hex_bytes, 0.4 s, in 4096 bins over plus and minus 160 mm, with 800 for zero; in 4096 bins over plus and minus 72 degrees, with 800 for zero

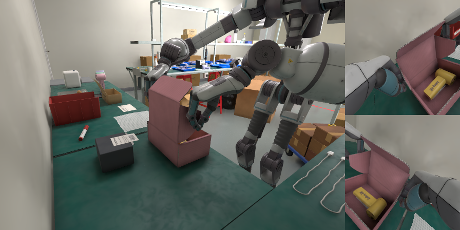R -64 231 731, 2 98 -20, -65 -15 -75, 0, tips 20 52 153, 30 64 155, 6 65 154. L 86 231 503, -18 98 10, 94 14 30, 0, tips 20 -52 153, 30 -65 154, 6 -63 154. Camera 402, 0 38 93, 100 -1 0

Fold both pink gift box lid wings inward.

8B38168297EF85785AFFF7FB7C680E7FE82780B7FF81B8098B97E582581085C7A6FFF8037FD802800800800800800800
